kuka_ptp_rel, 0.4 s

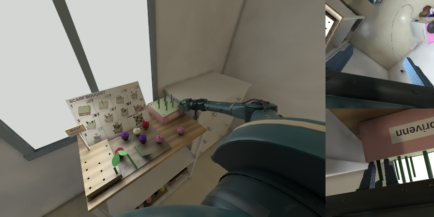R joints 44 67 -69 59 -27 12 107, 591 -568 93, 86 3 -51, -4 100 0, 20. L joints 121 87 -89 133 115 -112 79, 268 337 359, 0 -1 -100, -48 88 -1, 110. Torso joints 413. Base. Head -36 37. Camera 100 -51 595, 65 -46 -60, -58 -81 0

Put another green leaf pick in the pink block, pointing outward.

R: PTP_REL {A1 -4.93, A2 10.84, A3 1.22, A4 15.13, A5 2.36, A6 -3.64, A7 -0.16}
R: GRIP(22.6)
L: PTP_REL {A1 -0.04, A2 -0.03, A3 -0.04, A4 -0.06, A5 -0.05, A6 0.03, A7 -0.05}
